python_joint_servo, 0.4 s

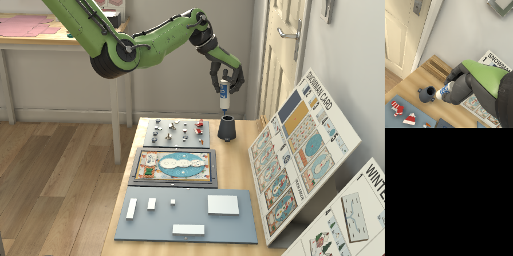R joints 15 29 84 -78 52, 531 -440 163, -1 0 -100, 59 -81 -1, 21, tips 16 27 124, 24 63 126, 6 65 125, -10 42 57. Torso joints 854. Base. Camera -561 -1004 645, 76 47 -45, 53 -84 2
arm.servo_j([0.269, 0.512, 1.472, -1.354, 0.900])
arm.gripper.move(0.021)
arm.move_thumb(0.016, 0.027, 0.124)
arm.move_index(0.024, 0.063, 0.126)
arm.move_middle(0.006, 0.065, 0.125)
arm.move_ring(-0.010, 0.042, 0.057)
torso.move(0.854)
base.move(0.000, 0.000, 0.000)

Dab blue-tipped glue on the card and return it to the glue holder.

arm.servo_j([0.336, 0.478, 1.363, -1.250, 0.752])
arm.gripper.move(0.006)
arm.move_thumb(0.016, 0.035, 0.123)
arm.move_index(0.023, 0.059, 0.124)
arm.move_middle(0.006, 0.061, 0.123)
